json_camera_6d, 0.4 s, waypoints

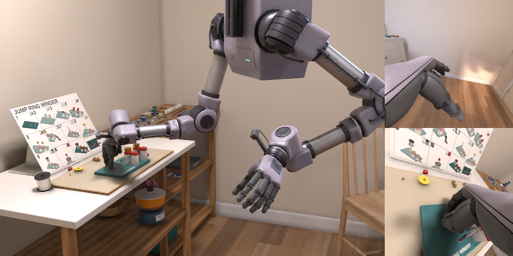R -327 146 1857, 1 97 23, -45 -20 87, 17, tips 16 31 124, 22 62 125, 5 63 125, -12 42 57, -27 39 51. L 121 173 1192, -69 72 0, -7 -6 100, 96, tips 15 12 123, 26 -105 124, 5 -106 125, -16 -106 122, -40 -102 103. Base. Camera 619, -2 -97 -24
{"right": {"position": [-0.327, 0.146, 1.857], "rotation": [-0.893, 0.116, -0.435, -0.450, -0.199, 0.871], "gripper": 0.017, "thumb": [0.016, 0.031, 0.124], "index": [0.022, 0.062, 0.125], "middle": [0.005, 0.063, 0.125], "ring": [-0.012, 0.042, 0.057], "little": [-0.027, 0.039, 0.051]}, "left": {"position": [0.121, 0.173, 1.192], "rotation": [-0.716, -0.692, -0.091, -0.067, -0.062, 0.996], "gripper": 0.096, "thumb": [0.015, 0.012, 0.123], "index": [0.026, -0.105, 0.124], "middle": [0.005, -0.106, 0.125], "ring": [-0.016, -0.106, 0.122], "little": [-0.040, -0.102, 0.103]}, "base": [0.000, 0.000, 0.000]}

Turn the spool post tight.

{"right": {"position": [-0.325, 0.145, 1.859], "rotation": [-0.876, -0.100, 0.473, 0.483, -0.216, 0.849], "gripper": 0.002, "thumb": [0.017, 0.053, 0.116], "index": [0.021, 0.050, 0.121], "middle": [0.005, 0.050, 0.120], "ring": [-0.012, 0.043, 0.056], "little": [-0.027, 0.039, 0.051]}, "left": {"position": [0.122, 0.173, 1.193], "rotation": [-0.717, -0.691, -0.091, -0.065, -0.063, 0.996], "gripper": 0.096, "thumb": [0.015, 0.012, 0.123], "index": [0.026, -0.105, 0.124], "middle": [0.005, -0.106, 0.125], "ring": [-0.016, -0.106, 0.122], "little": [-0.040, -0.102, 0.103]}, "base": [0.000, 0.000, 0.000]}
